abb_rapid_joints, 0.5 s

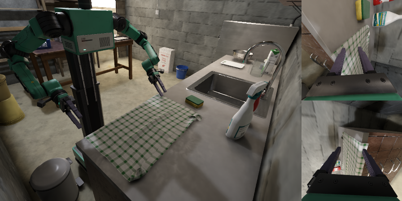R joints -58 31 21 120 -137 0 84, 378 -297 971, 93 0 -38, -38 1 -93, 70. L joints -15 65 -16 115 -164 21 132, 464 214 946, 82 -24 -53, 51 -15 85, 40. Torso joints 889. Camera 923 -504 1411, -52 67 -53, 77 64 5
T_ROB_R: MoveAbsJ [-57.7,31.0,20.7,120.1,-136.5,0.4,83.6], vmax, fine, tool0;
T_ROB_R: g_MoveTo 70.2;
T_ROB_L: MoveAbsJ [-15.0,64.7,-16.4,114.9,-164.0,20.6,132.5], vmax, fine, tool0;
T_ROB_L: g_MoveTo 40.4;
Set_torso [889.4];

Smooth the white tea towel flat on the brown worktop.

T_ROB_R: MoveAbsJ [-57.5,31.2,20.6,119.7,-136.5,0.3,83.7], vmax, fine, tool0;
T_ROB_L: MoveAbsJ [-14.7,63.8,-16.5,114.2,-163.3,20.4,131.0], vmax, fine, tool0;
